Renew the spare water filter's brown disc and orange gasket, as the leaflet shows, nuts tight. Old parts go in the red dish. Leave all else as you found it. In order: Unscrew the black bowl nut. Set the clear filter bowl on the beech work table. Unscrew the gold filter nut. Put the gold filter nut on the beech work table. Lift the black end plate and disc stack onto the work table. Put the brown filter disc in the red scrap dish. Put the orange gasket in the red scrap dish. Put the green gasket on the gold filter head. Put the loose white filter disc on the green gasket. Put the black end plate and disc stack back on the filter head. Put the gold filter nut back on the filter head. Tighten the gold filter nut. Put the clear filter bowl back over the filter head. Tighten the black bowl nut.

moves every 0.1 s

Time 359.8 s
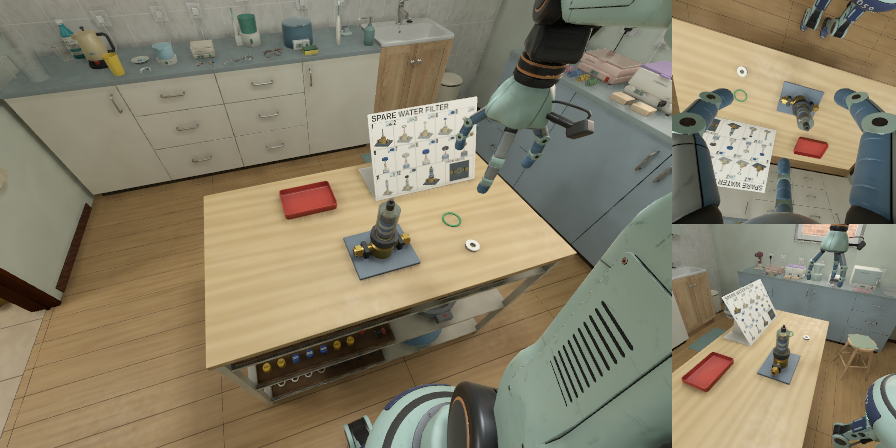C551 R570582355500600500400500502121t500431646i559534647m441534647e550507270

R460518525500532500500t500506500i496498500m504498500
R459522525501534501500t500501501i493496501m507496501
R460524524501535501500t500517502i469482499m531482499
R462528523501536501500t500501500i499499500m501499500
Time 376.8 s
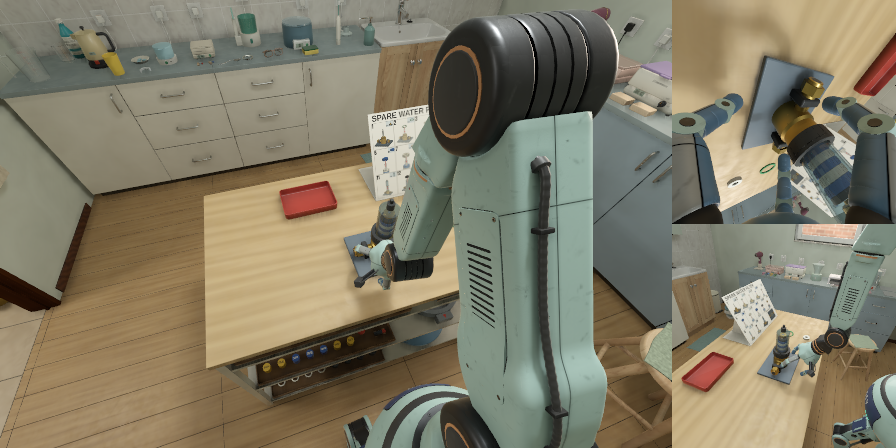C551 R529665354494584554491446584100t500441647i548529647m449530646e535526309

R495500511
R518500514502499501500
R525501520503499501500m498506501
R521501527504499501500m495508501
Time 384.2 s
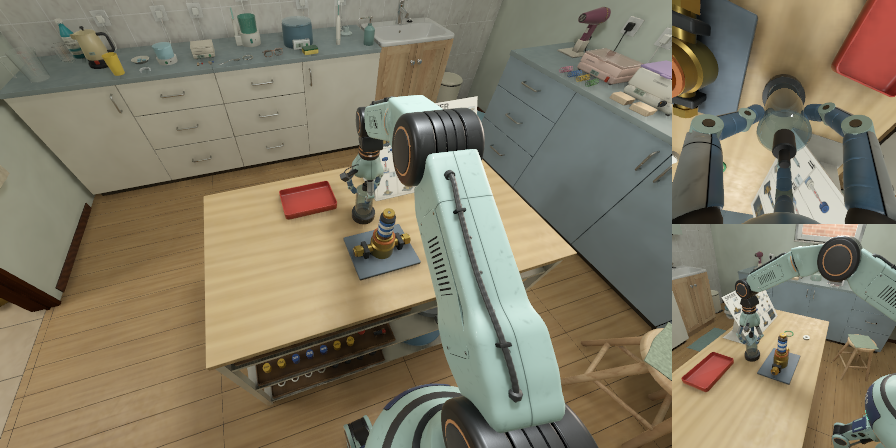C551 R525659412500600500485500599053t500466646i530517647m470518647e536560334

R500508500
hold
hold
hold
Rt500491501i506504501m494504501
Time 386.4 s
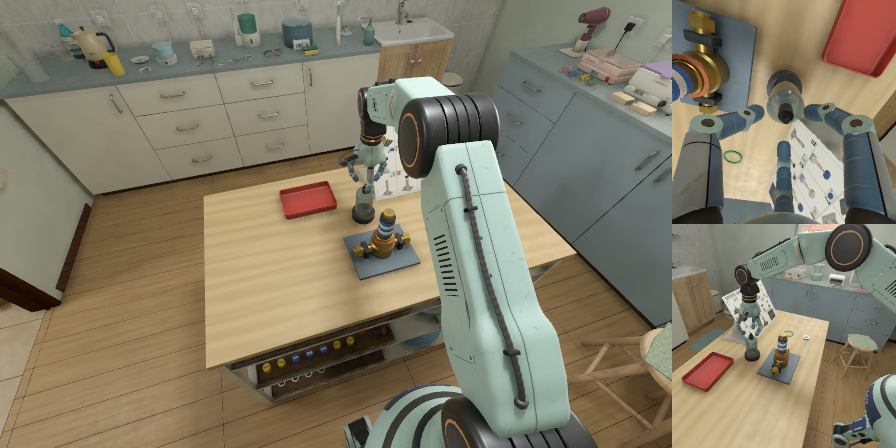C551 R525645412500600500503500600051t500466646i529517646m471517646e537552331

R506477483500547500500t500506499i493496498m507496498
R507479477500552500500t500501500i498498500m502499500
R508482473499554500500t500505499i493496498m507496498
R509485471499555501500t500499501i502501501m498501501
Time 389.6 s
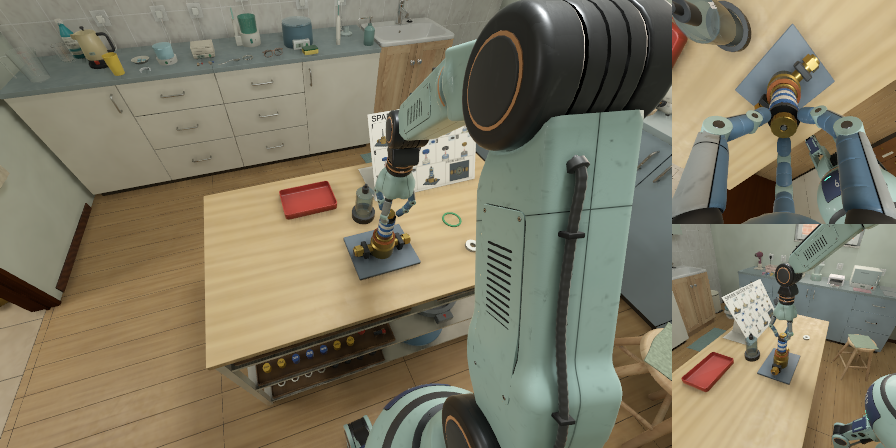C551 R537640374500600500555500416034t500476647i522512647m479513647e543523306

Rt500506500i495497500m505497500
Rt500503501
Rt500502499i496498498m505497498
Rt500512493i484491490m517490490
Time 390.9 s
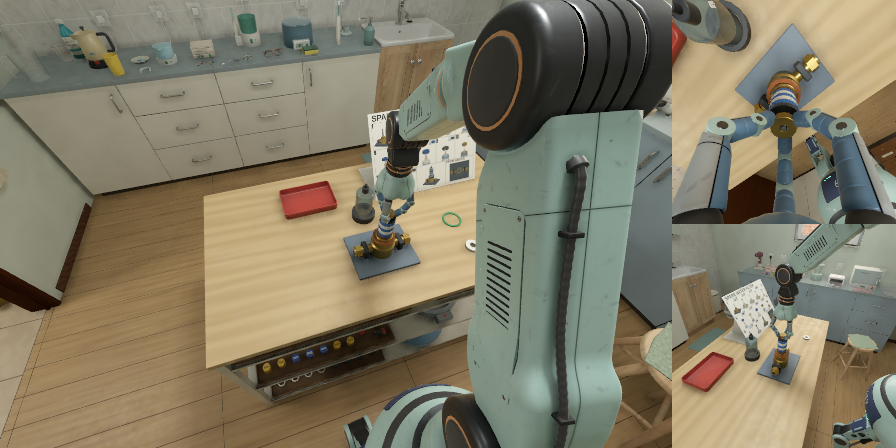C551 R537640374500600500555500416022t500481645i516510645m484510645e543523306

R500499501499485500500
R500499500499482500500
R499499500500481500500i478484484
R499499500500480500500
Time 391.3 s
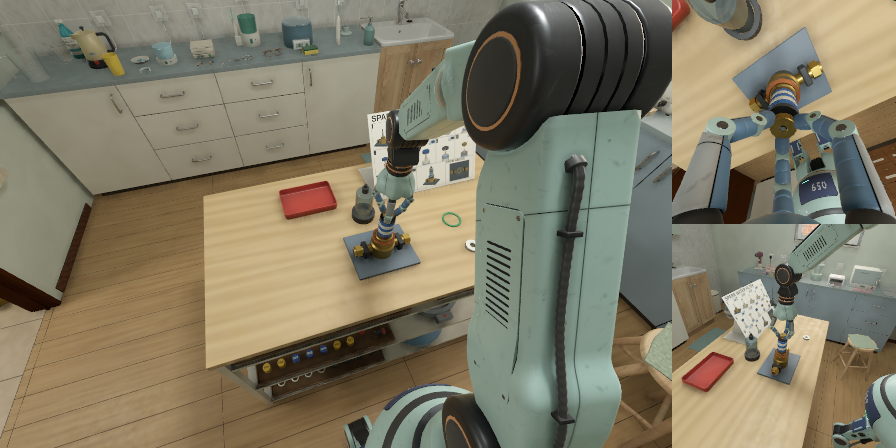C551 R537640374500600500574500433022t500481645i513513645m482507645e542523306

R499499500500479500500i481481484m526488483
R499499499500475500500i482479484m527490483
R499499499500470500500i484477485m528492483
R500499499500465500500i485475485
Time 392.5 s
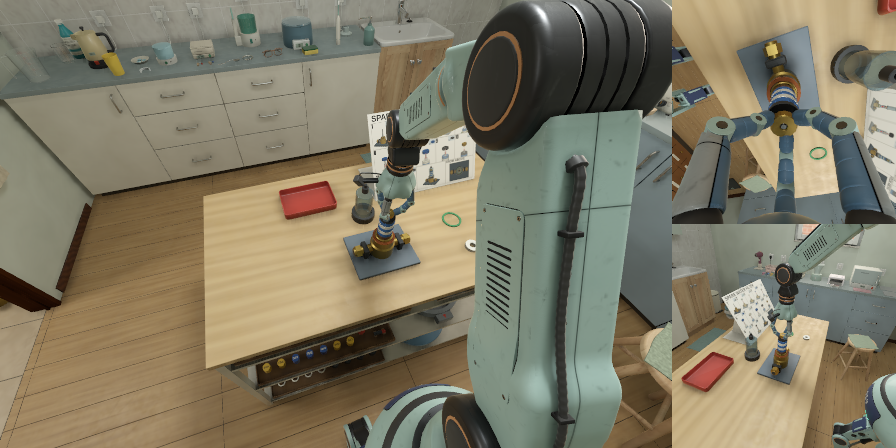C551 R537640374500600500539500592022t500480645i517509645m487511644e542523306

R498499499500441500500
R498499499499441500500
R498500498499441500500i477481483m519485487
R499499498500442500500
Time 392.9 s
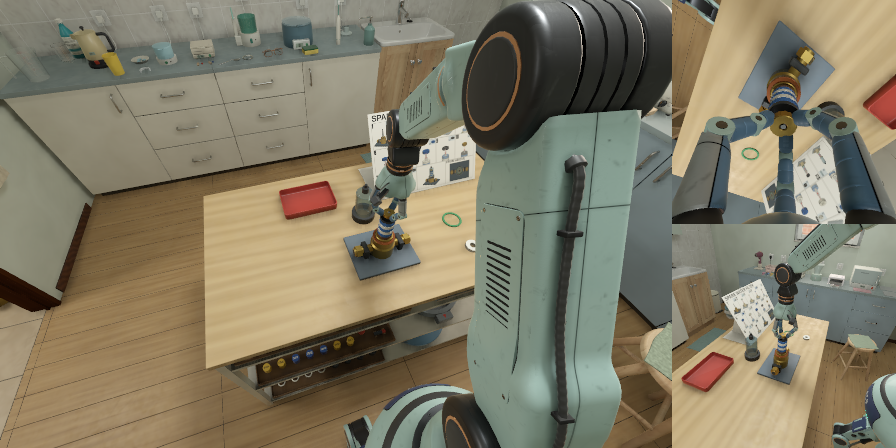C551 R537640375500600500453500588022t500480645i517509645m487510644e543523306

R499499498500442499500
R500500497500441499500m518484487
R500499497499441500500
R501499498499441500500
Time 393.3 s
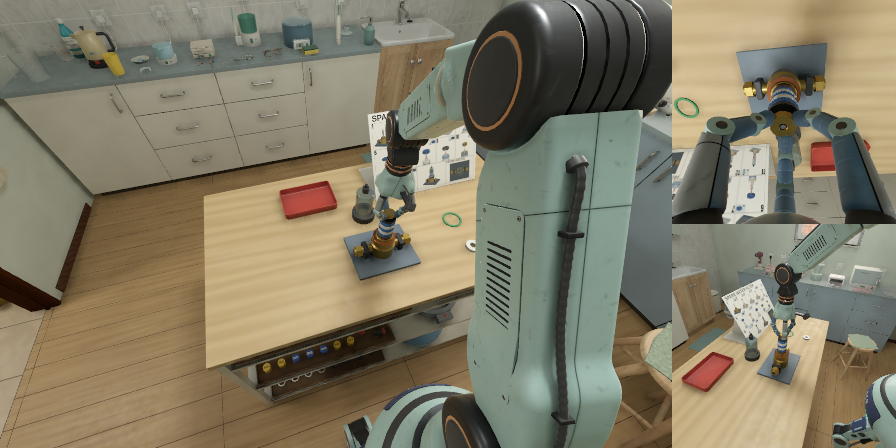C551 R537640374500600500402500521022t500480645i517509645m486510644e543523306

R501500498500441500500
R501499498500442499500
R502499499500442499500t500521489i478481483m518485487
R502500499499441500500
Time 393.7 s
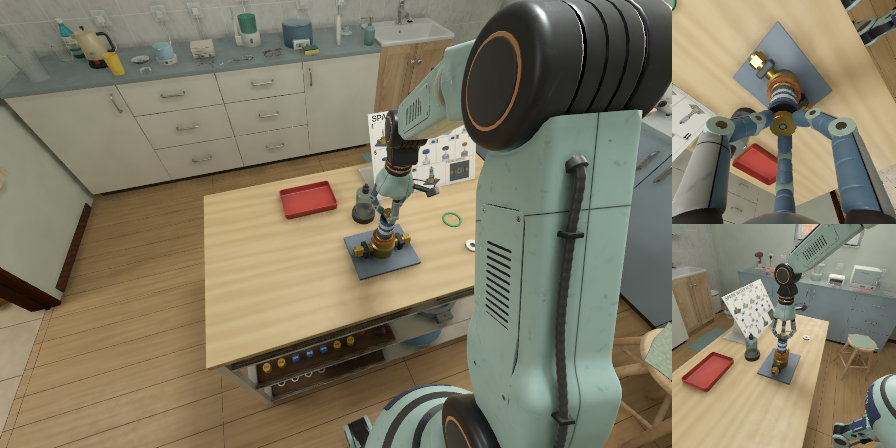C551 R536640374500600500422500437022t500479645i517509645m486509644e543523306

R502499500500446500500
R502499500500466500500
hold
hold
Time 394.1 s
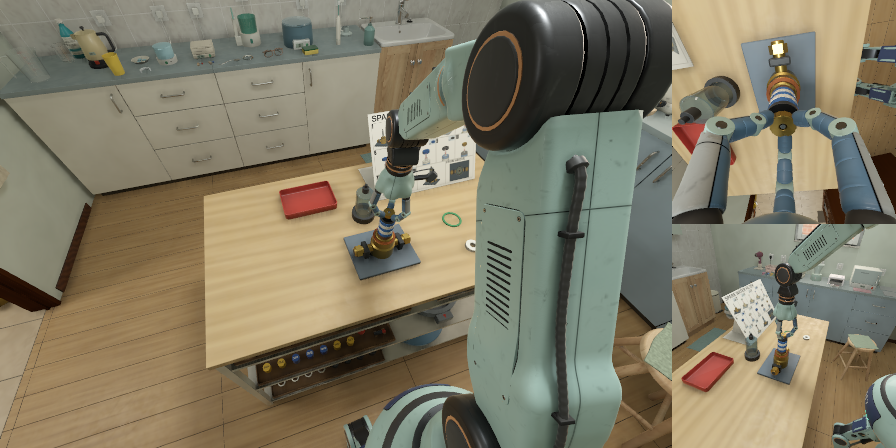C551 R536640374500600499464499407022t500479645i517509645m486509644e543523306

hold
Rt500491500i506504499m494503499
Rt500489500
Rt500490499m494504499
R501500501500500500500t500494500i508504499m494504498
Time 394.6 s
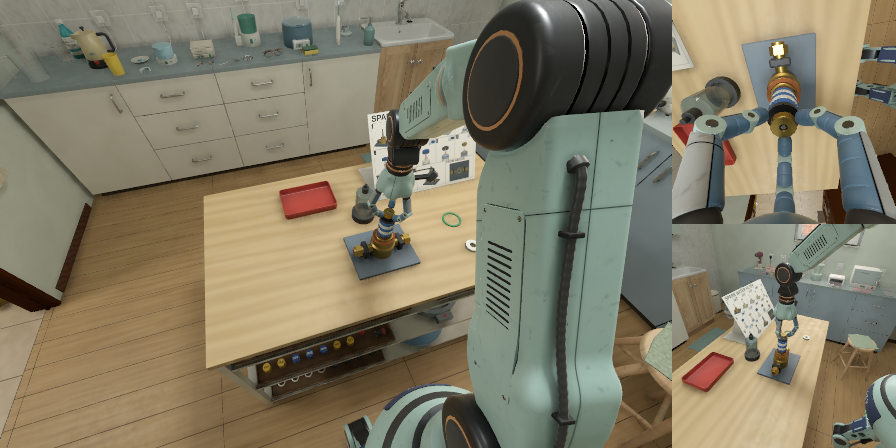C551 R537639374500600500464500407035t500470645i521512644m481512643e543523306

Rt500501501i505503501m492504501
Ri502501502m495502502
Rt500503502m498500503
Ri499500502m500499503
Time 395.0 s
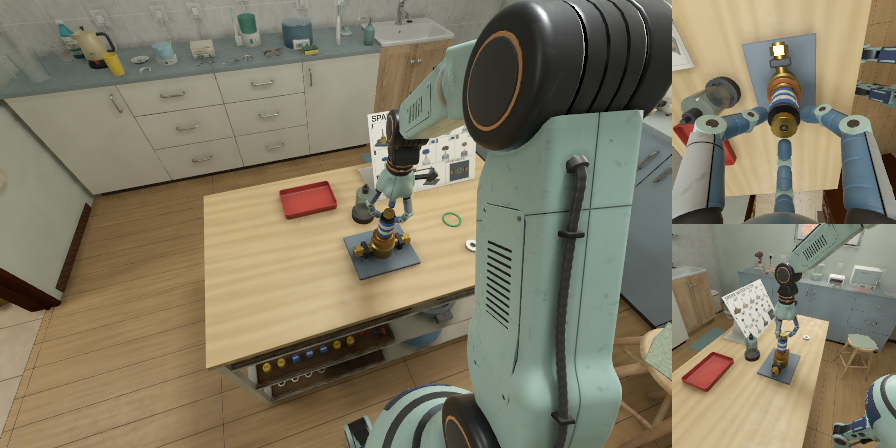C551 R537640374500600500464499407042t500471646i525514645m475515645e543523306

Ri499500501
hold
hold
hold
R500500500500525500500t500501500i499499500m501499500
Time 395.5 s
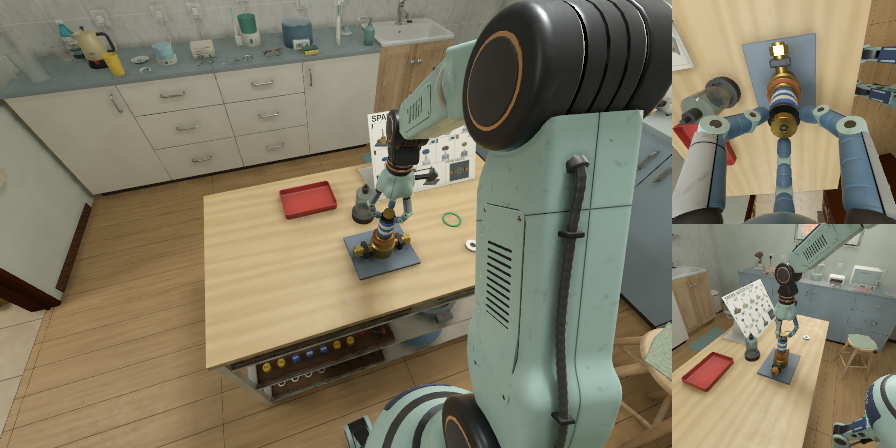C551 R537640374500600500460499408041t500472647i525514646m475514647e543523306

R500500500500549500500
R500500500500558500500
R500500500500558500500
R500500500500558500500
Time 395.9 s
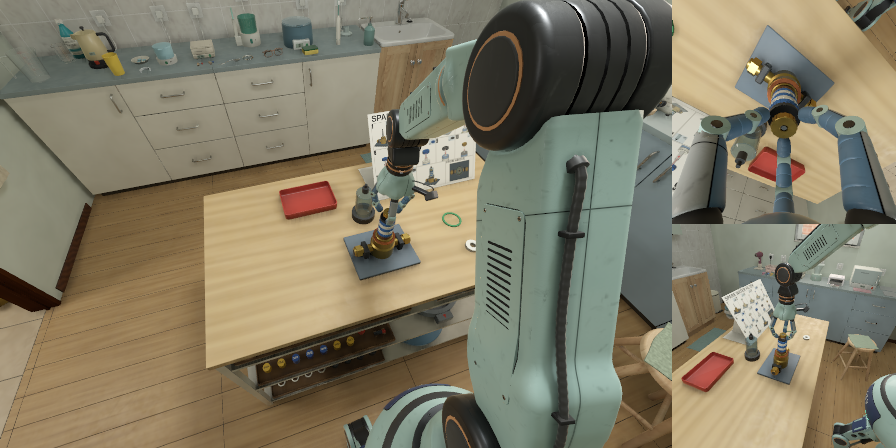C551 R537640374500600500404500471039t500473647i524514646m476514647e543523306

R500500500500559500500
R500500500500559500500
R500500500500560500500
R500500500500559500500
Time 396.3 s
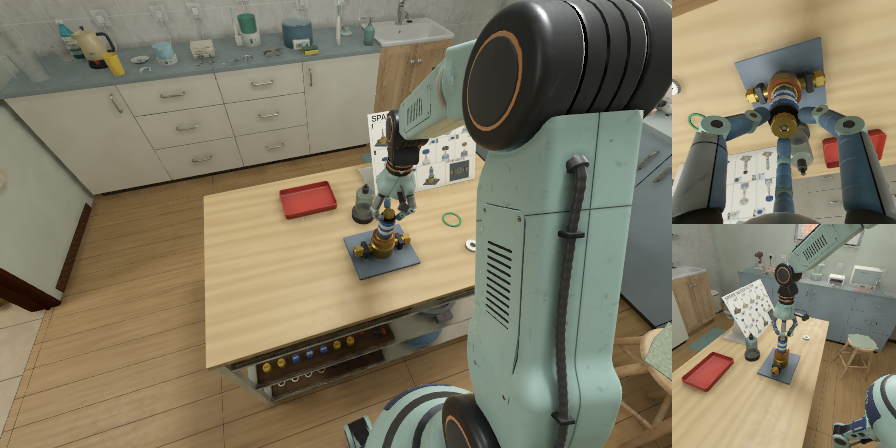C551 R537640374500600500418500557039t500473647i524513646m476514647e543523306

R500500500500559500500
R500500500500558500500
R500500500500560500500
R500500500501560500500
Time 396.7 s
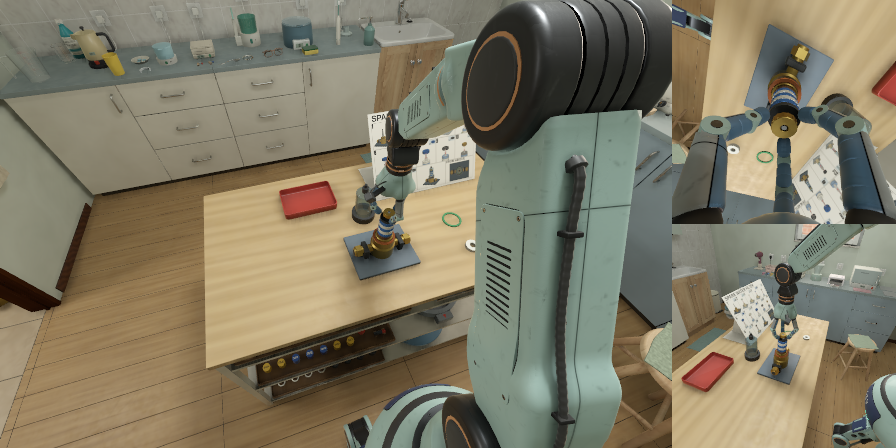C551 R537640374500600499493501600039t500473647i524513646m476514647e542523306

R500500500501559500500
R500500500500558501500
R500500500500559501500
R500500500500560500500
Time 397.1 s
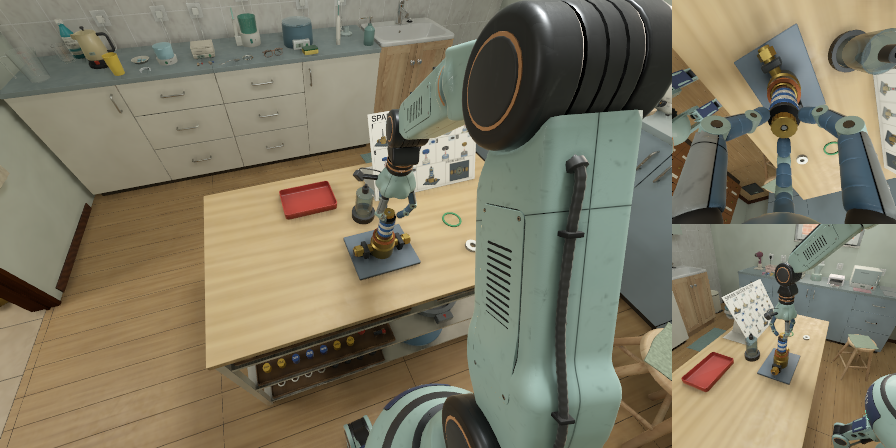C551 R537640374500600499572501569039t500473647i524513646m476514647e543523306

R500500500500558500500
R500500500500559500500
R500500500501559500500
R500500500501559500500
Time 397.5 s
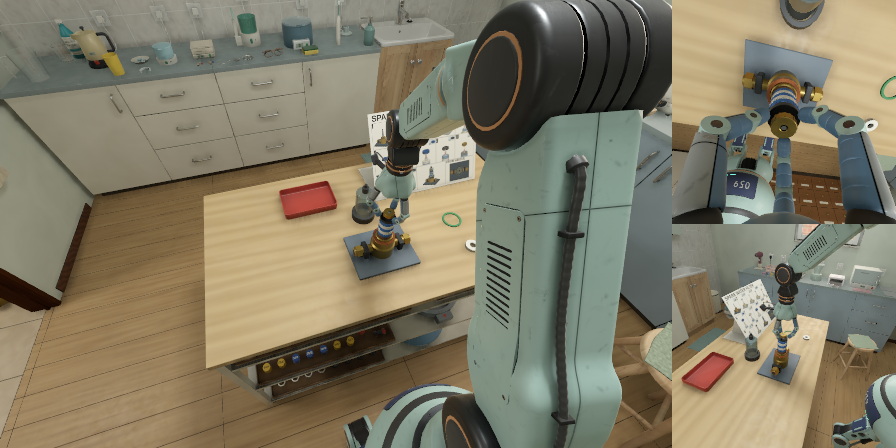C551 R537640374500600500599500487039t500473647i524513646m476514647e543523306

R500500500500558500500
R500500500500559500500
R500500500500556500500
R500500500500534500500
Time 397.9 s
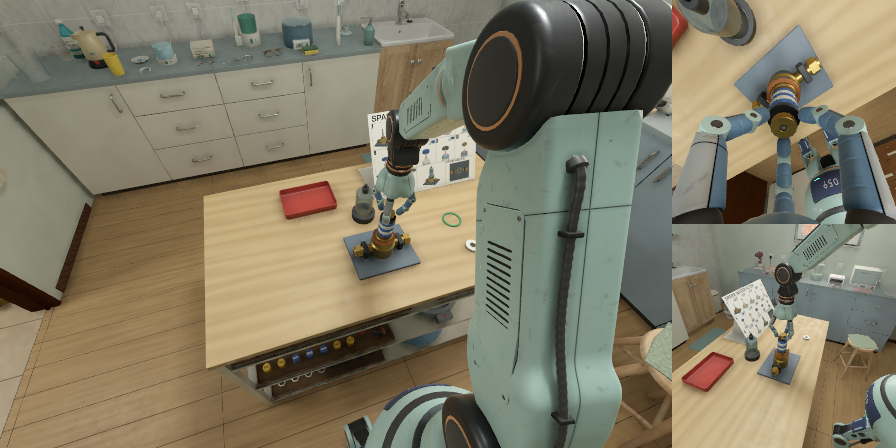C551 R537640374500600500558500419039t500473647i524513646m476514647e543523306

R500500500500512500500
hold
hold
Rt500506500i495497500m506497500
Rt500503500i499499500m502499500
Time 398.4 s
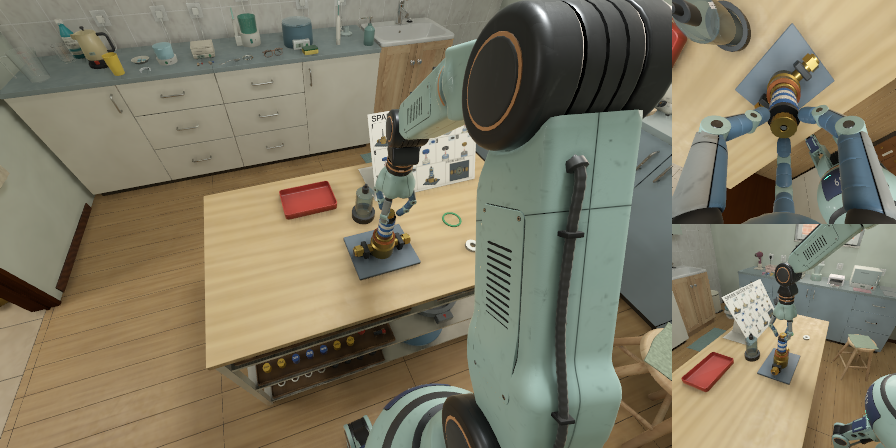C551 R537640374500600500554500416037t500474647i523513646m477513647e543523306

Rt500505498i494497498m507496497
Rt500505500i496498500m505497500
Rm504498500
Rt500498501i501501501m498501501
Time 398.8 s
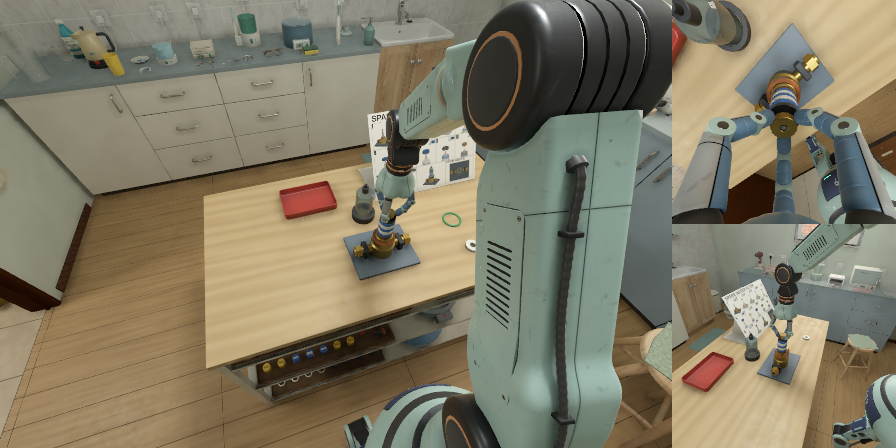C551 R537640374500600500555500416026t500479647i519511646m482510647e543523306

Rt500502498i496498498m504498497
Rt500506496i491495495m509495495
R500500500500496500500t500510495i488493493m512493493
R500500500500475500500i489493494m511493494
R500499500500453500500t500508497m511494495
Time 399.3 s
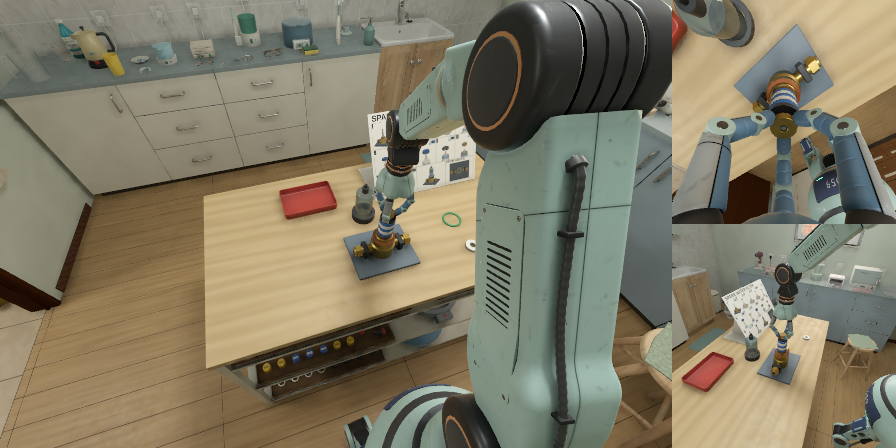C551 R537640374500600500567500426024t500480645i517510645m483510645e543523306

R500499500500444500500i490494495
R500499500500441500500
R500499500500441500500
R500499500500440500500
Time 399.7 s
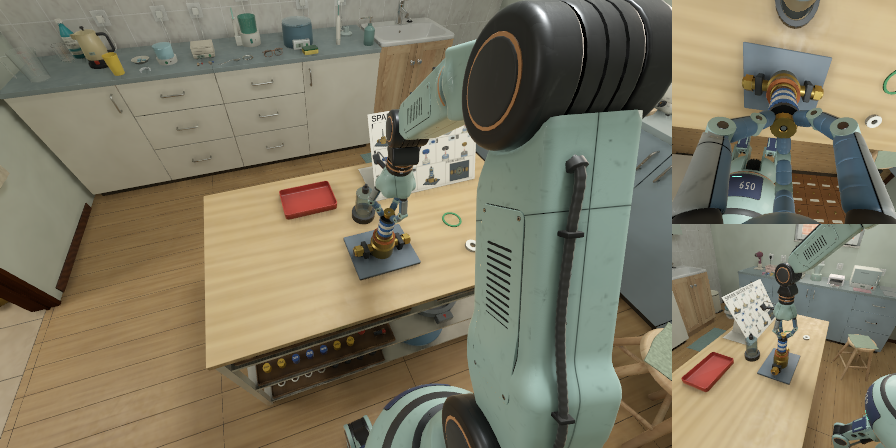C551 R537640374500600500600500503024t500480646i517510645m483510645e543523306

R500499500500441500500
R500499499500441500500
R500499499500440500500
R500499500500441500500
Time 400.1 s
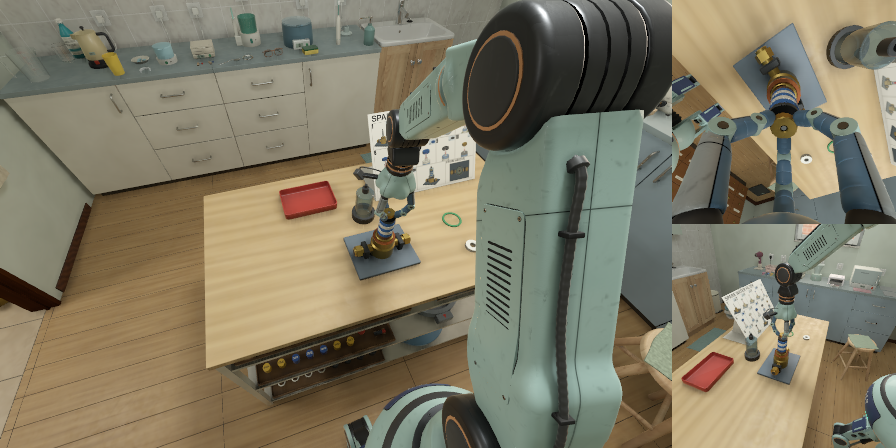C551 R537640374500600500560500580024t500480645i517510645m483510645e543523306

R500499500500441499500
R500499500500440499500
R500499500499440500500
R501499500499441500500
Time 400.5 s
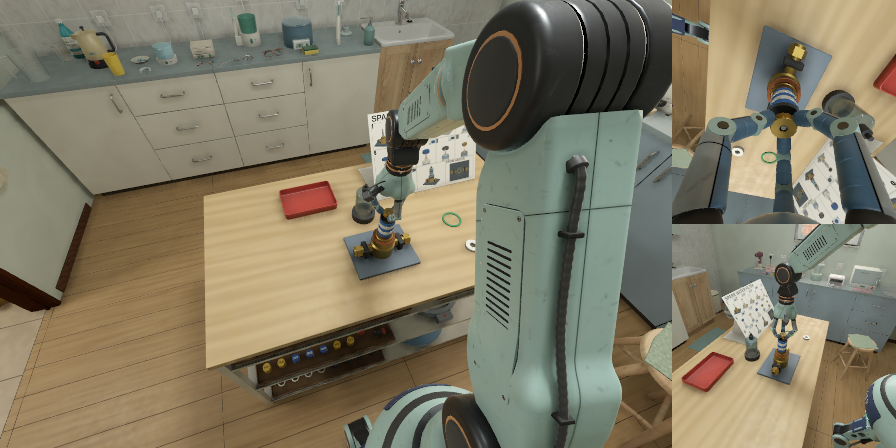C551 R537640374500600500476500597024t500480646i517510645m483510645e543523306

R501499500500440500500
R500499500500441500500
R500499500500441500500
R500499500500441500500
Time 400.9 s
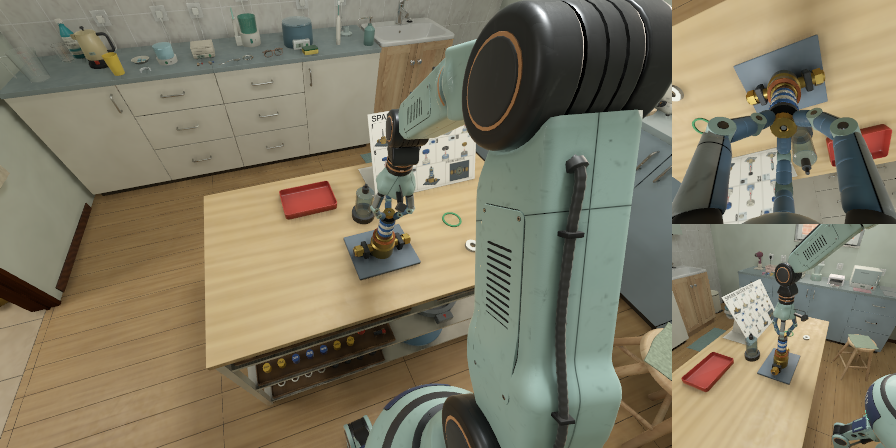C551 R537640374500600500409500542024t500480646i517510645m483510645e543523306

R500499500500441500500
R500499500500441500500
R500499500500441499500
R500499500500440499500
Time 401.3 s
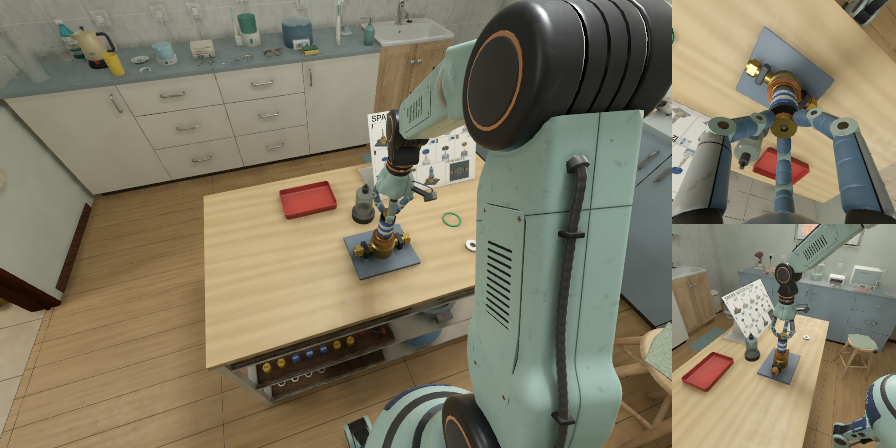C551 R537640374500600500410500456024t500480646i517510645m483510645e542523306

R500499500500441500500
R500499500500445500500
R500499500500465500500
hold
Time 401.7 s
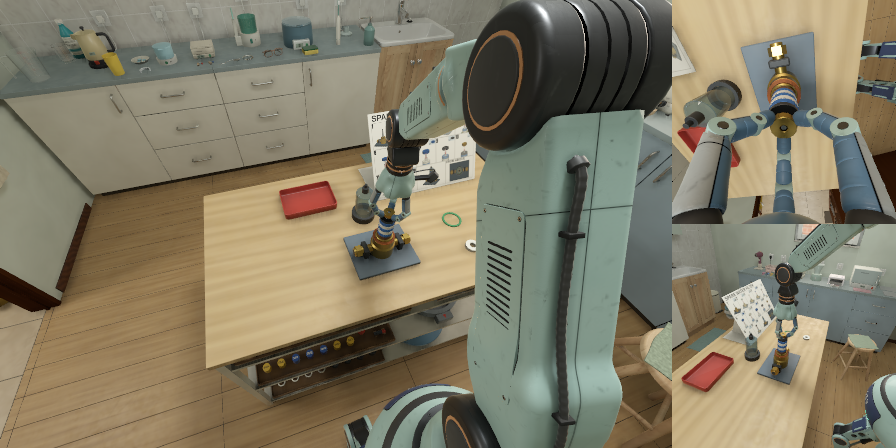C551 R537639374500600500463500407024t500480646i517510645m483510645e543523306

hold
R500499500500500500500
hold
Rt500506498i493495497m509496496
R500499500500501500500t500502499i498498499m503499499
R500499500500502500500t500499500i501501500m499500500
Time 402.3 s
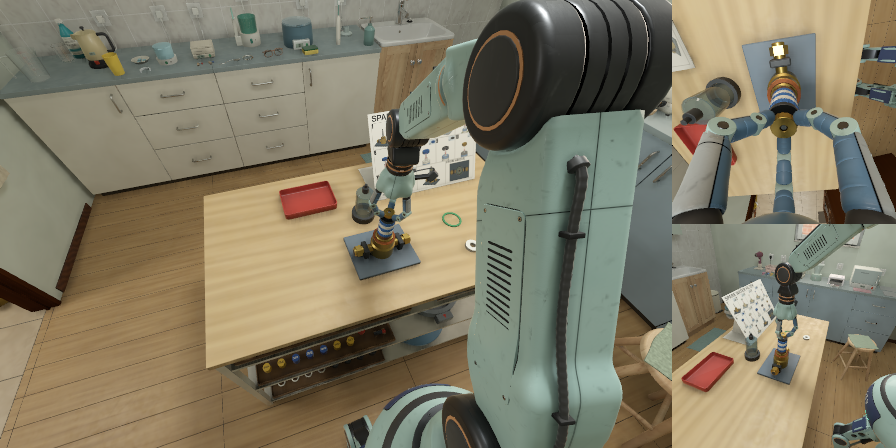C551 R537639374500600500463500407025t500479646i518510646m483510646e543523306

R500500500500504500500t500497500i503502500m497501500
R500500500500510500500t500496500m497502500
R500500500500528500500
R500500500500548500500m498501500
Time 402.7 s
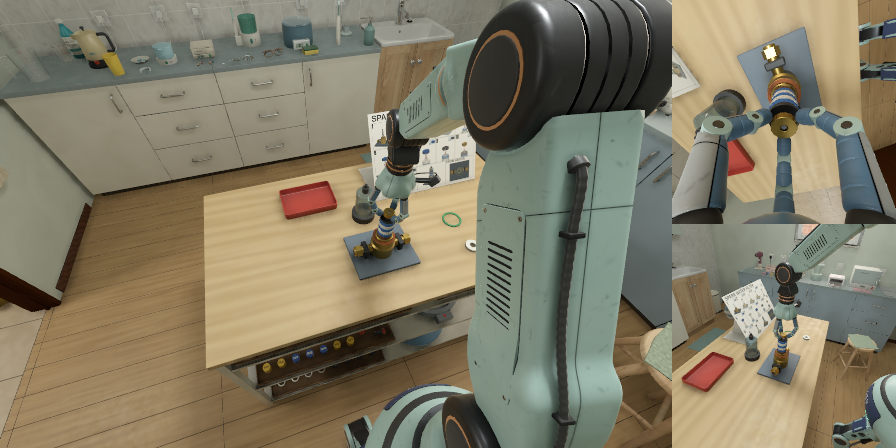C551 R537639374500600500437500422032t500475646i521512645m480512646e543523306

R500500500500557500500t500498500i502501500m498501500
R500500500500558500500i502501501m498501501
R500500500500558500500t500498501i502501501m498501501
R500500500500559500500
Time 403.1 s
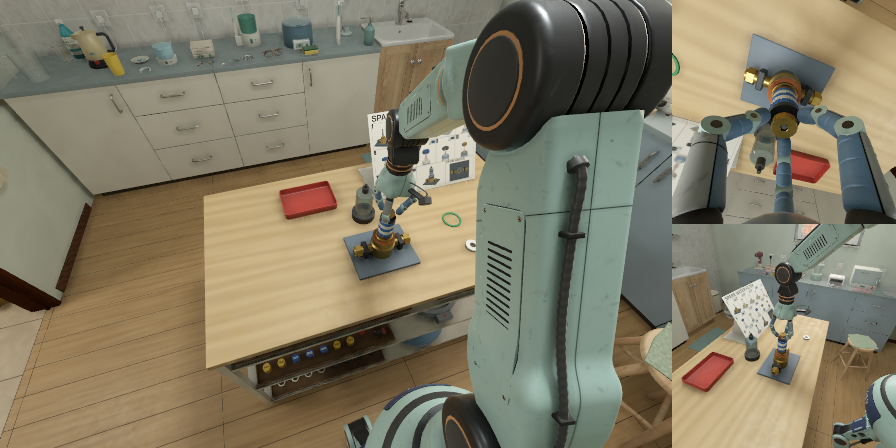C551 R537639374500600500400500499036t500473646i523513646m478513646e543523306

R500500500500558500500m499501500
R500500500500558500500
R500500500500559500500
R500500500501558500500
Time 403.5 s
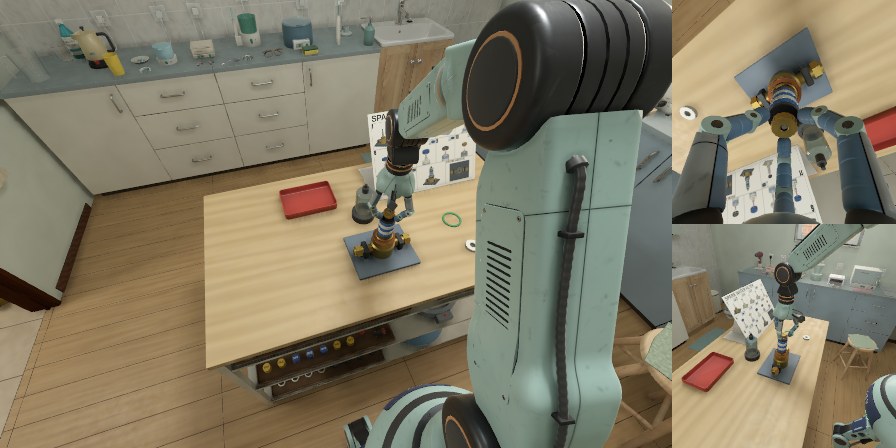C551 R537639374500600499436501576038t500473647i523513646m477514646e542523306

R500500500501558500500
R500500500500558501500
R500500500500557501500
R500500500500558500500
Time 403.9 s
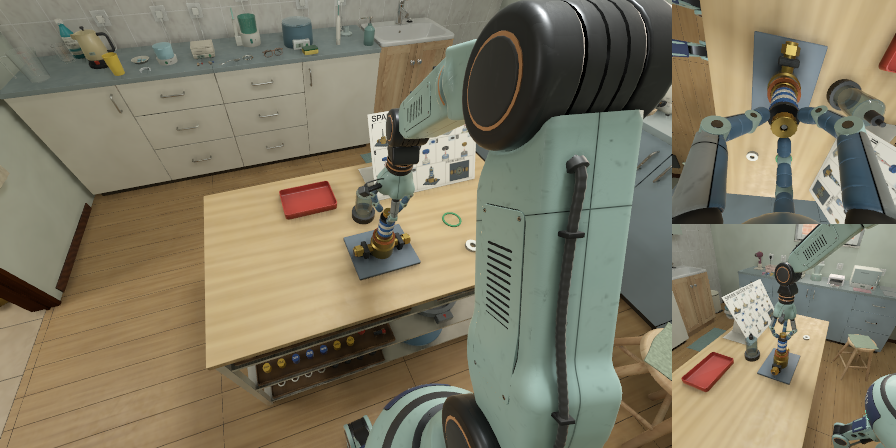C551 R537639374500600499518501598038t500473647i523513646m477514646e543523306

R500500500500559500500
R500500500501558500500
R500500500501559500500
R500500500500558500500
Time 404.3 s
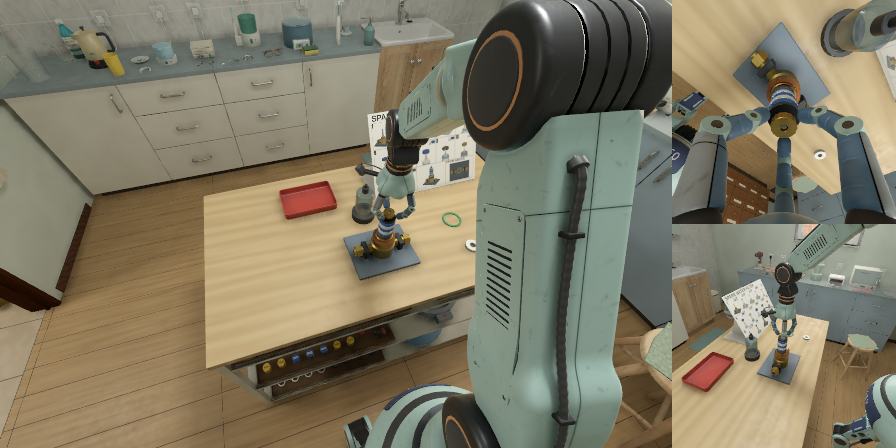C551 R537639374500600500587500549038t500473647i523513646m477514646e542523306

R500500500500558500500
R500500500500558500500
R500500500501559500500
R500500500501559500500
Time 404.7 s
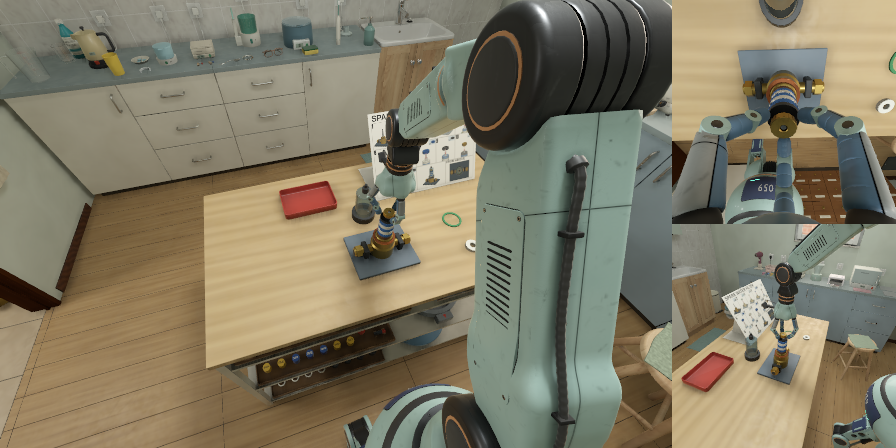C551 R537639374500600500593500464038t500473647i523513646m477514646e543523306

R500500500500557500500
R500500500500554500500
R500500500500534500500
hold
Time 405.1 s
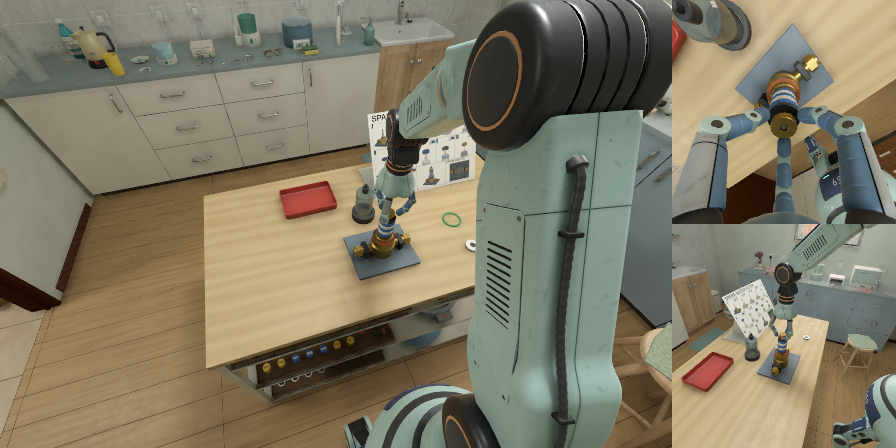C551 R537639374500600499555499416038t500473647i523513646m477514646e543523306

hold
hold
Rt500511500i491495500m509494500
Rt500504499i497498499m503498499
Rt500504500i497498500m503498500
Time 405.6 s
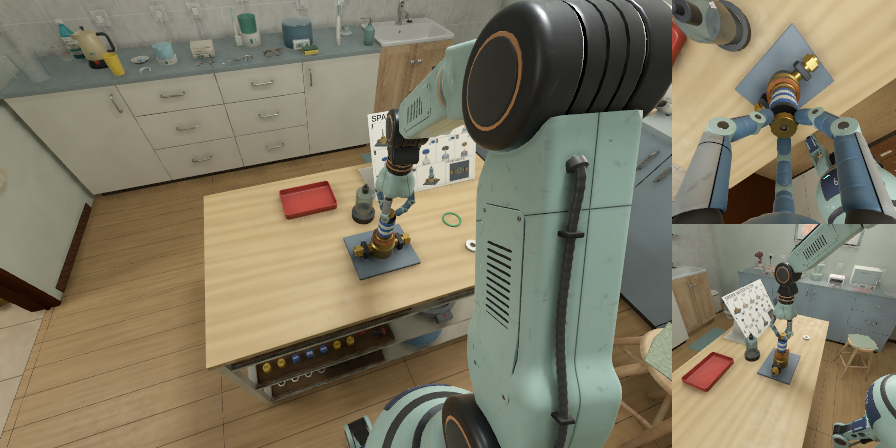C551 R537639374500600499555499416027t500478647i519511647m481511647e543523306

Ri496498500m504498500
Ri501500501m503498501
Rm504498500
Rt500505498i495497498m504498498
Rt500509496i490494495m509495495
Rt500508497i492496496m507496496
Rt500508497i492496496m508495496
R500499500500487500500i491495496m509495495
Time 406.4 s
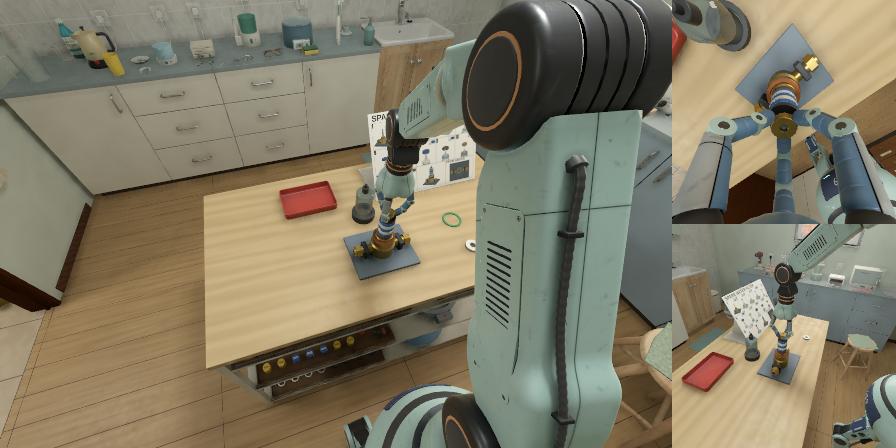C551 R537639374500600499555499416024t500479646i517510646m483510647e543523306

R500499500500463500500t500508497m509494495
R500499500500447500500m510495495
R500499499500442500500t500509496i491494495m511494494
R500499499500442500500t500510496i490493495m513494494
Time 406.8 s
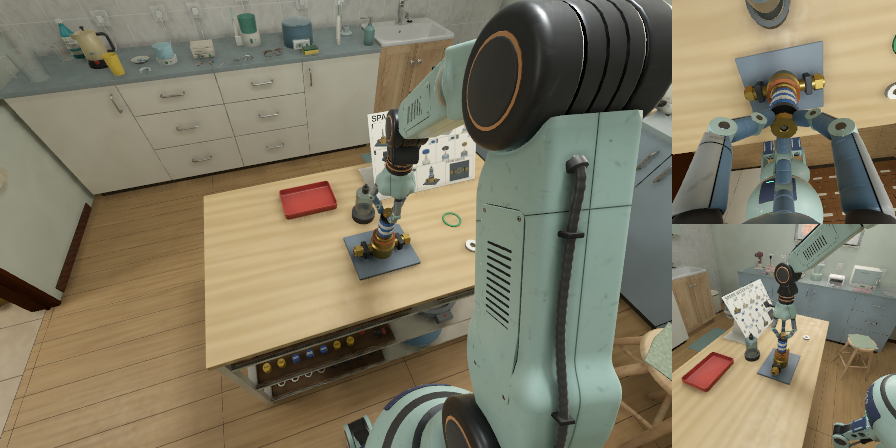C551 R537639374500600500596500470024t500480646i517510646m482509646e543523306

R500499500500441500500t500511495i488492494m513493493
R500499500500440500500
R501499500500440500500m513493493
R501499500500441500500
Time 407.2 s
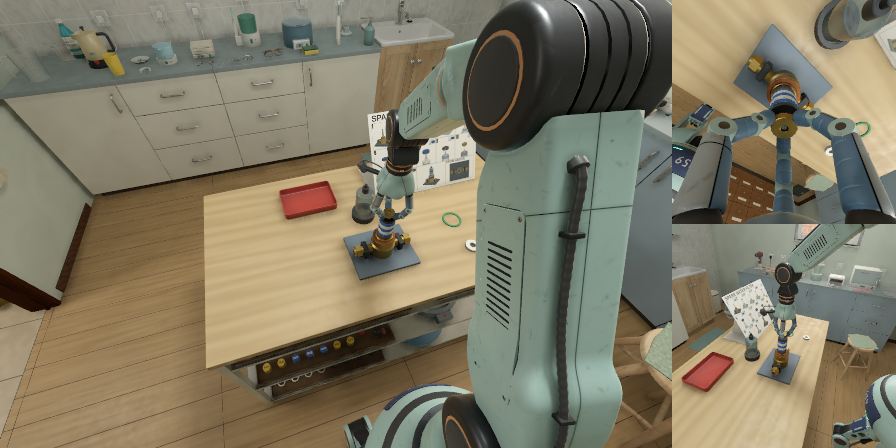C551 R537639374500600500583500556024t500480646i517510646m483509646e543523306

R500499500499442500500
R500499500499441500500
R500499500500442500500
R500499500500441500500
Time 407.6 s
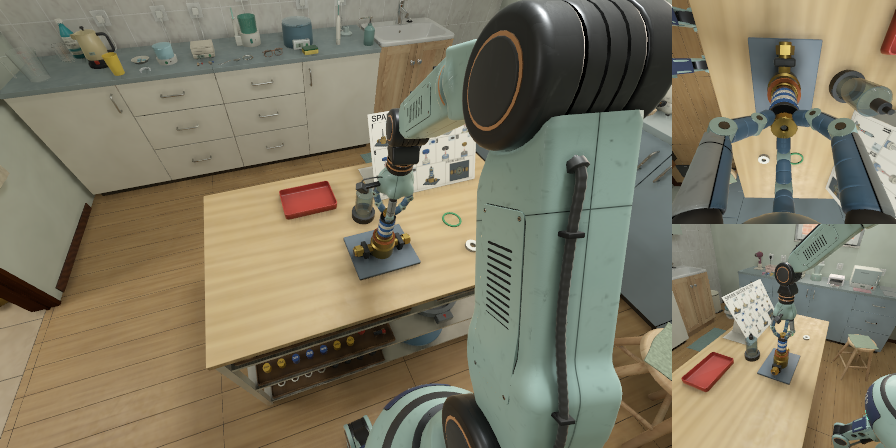C551 R537639374500600500510501600023t500480646i517510646m483509646e543523306

R500499500500440499500
R500499500500440500500
R500499500500440500500i489491494
R500499500500441500500
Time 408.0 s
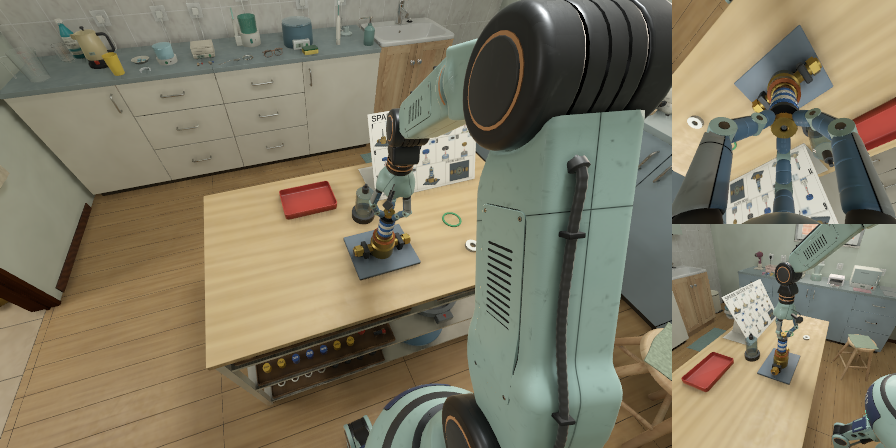C551 R537639374500600500428500569023t500480646i517510646m483509646e543523306

R500499500500441500500
R500499500500440499500
R500499500500440499500
R500499500500440500500
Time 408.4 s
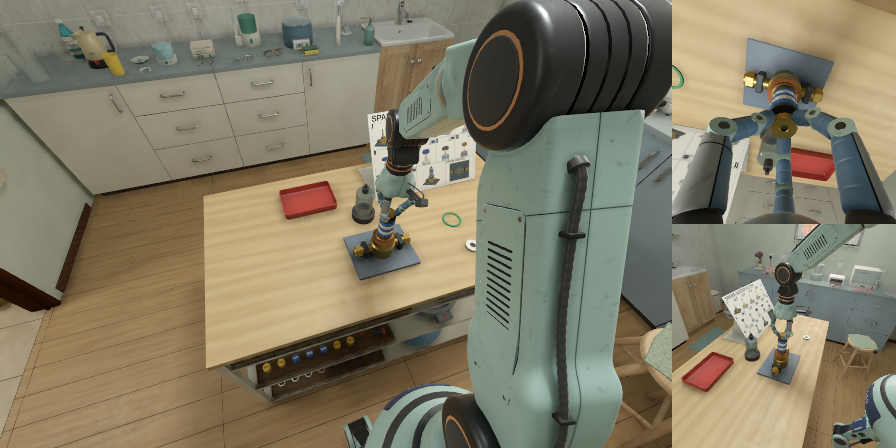C551 R537639374500600500401500488023t500480646i517509646m483510646e543523306

R500499500500441500500
R500499500500441500500
R500499500500441500500
R500499500500455500500
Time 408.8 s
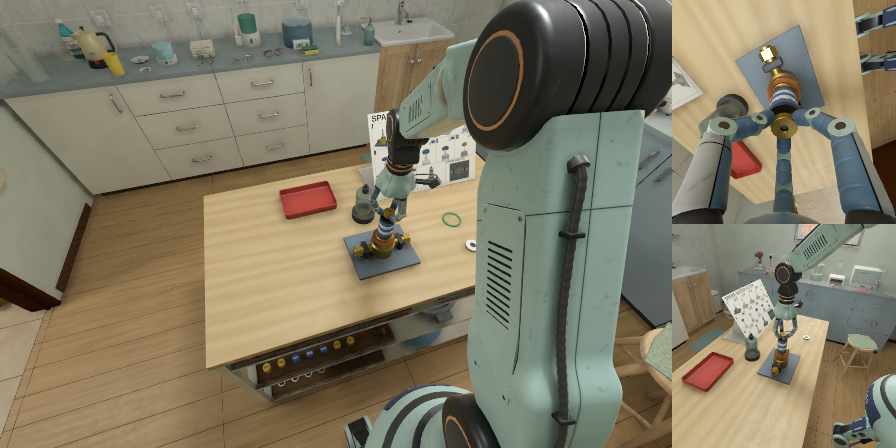C551 R537639374500600500447500415023t500480646i517509646m483510646e543523306

R500499500500478500500
hold
hold
hold
hold
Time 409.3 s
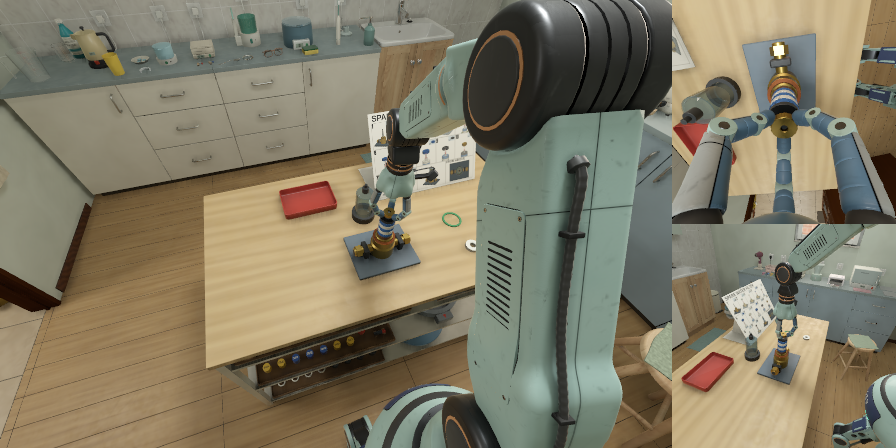C551 R537639374500600500464500407023t500480646i517509646m483510646e543523306

hold
hold
R500498500
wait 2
R500499500500501500500t500508497i492494496m510494495
R500499500500502500500t500503499i497498499m503498499
R500498500500504500500t500499500i501501500m499500500
